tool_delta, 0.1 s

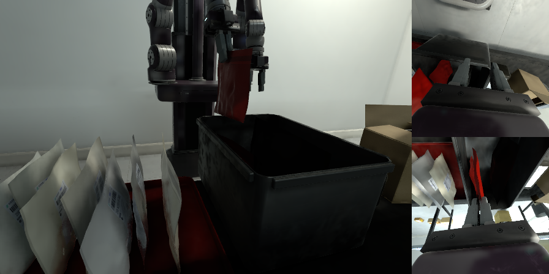R 58 -23 656, 17 92 -36, 90 0 44, 8. L 198 84 860, 5 98 -19, 96 0 28, 47. Camera 394, 1 32 95, 100 -3 0

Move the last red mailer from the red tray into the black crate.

R502523500498500498497 L500500500
